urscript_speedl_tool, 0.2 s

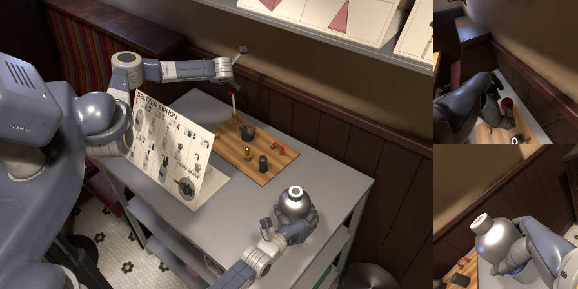R 139 928 611, 10 30 95, 99 -1 -10, 90, tips 16 -10 123, 22 95 125, 5 95 126, -12 95 122, -27 91 108. L -29 824 1129, 37 89 26, 57 0 -82, 29, tips 16 -17 107, 16 -77 107, 6 -44 75, -10 -40 66, -22 -39 60. Base. Camera 1902, -8 71 70, 99 11 0

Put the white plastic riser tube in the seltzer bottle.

speedl(in_tool([0.000, 0.000, 0.000, 0.00, 0.00, 0.00]), a=5) # right
rq_move(54) # right
set_thumb([0.000, 0.000, 0.000]) # right
set_index([0.000, 0.000, 0.000]) # right
set_middle([0.000, 0.000, 0.000]) # right
set_ring([0.000, 0.000, 0.000]) # right
set_little([0.000, 0.000, 0.000]) # right
speedl(in_tool([-0.026, 0.000, 0.049, 0.00, 0.00, 0.00]), a=5) # left
rq_move(205) # left
set_thumb([0.003, -0.015, -0.002]) # left
set_index([0.005, 0.035, 0.003]) # left
set_middle([0.000, 0.000, 0.000]) # left
set_ring([0.000, 0.000, 0.000]) # left
set_little([0.000, 0.000, 0.000]) # left
set_base([0.000, 0.000, 0.00])
